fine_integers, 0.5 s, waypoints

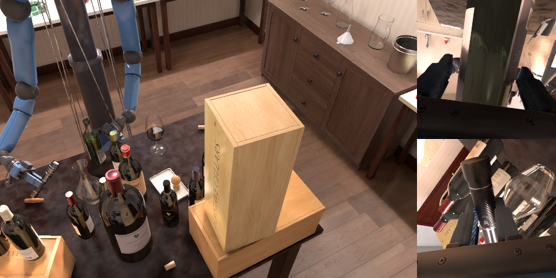R 538 -343 922, 74 61 -28, -57 34 -75, 27. L 364 -83 879, 36 -89 -26, 93 38 0, 94. Base. Camera 1675 -48 2188, -63 28 -73, 39 92 1
53778,-34257,92222,-13225,13044,-1432,2697,36425,-8303,87941,10687,15917,-8188,9400,0,0,0

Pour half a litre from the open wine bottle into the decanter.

53759,-34253,92272,-13215,13036,-1428,31,37277,-10247,87362,10701,15930,-8179,9400,-3,-10,-3
